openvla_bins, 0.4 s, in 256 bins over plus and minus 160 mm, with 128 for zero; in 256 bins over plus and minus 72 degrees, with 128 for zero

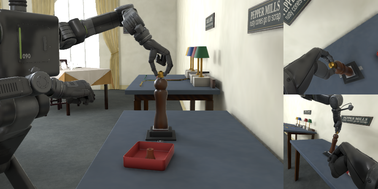R -201 30 1133, 23 65 72, 80 -55 24, 0, tips 21 44 80, 17 48 124, 6 43 75, -10 41 66, -22 39 60. L 74 -86 1255, 1 99 14, -100 1 -5, 17, tips 16 -32 123, 24 -65 125, 7 -63 124, -10 -43 56, -22 -42 51. Base. Camera 355, -1 -99 -14

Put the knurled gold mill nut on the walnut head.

128 128 128 128 128 128 0 128 128 128 128 128 128 128 128 128 128 128 128 128 128 128 129 128 129 128 199 138 6 128 128 128 128 128 128 128 128 128 128 128 128 128 128 128 128 128 128
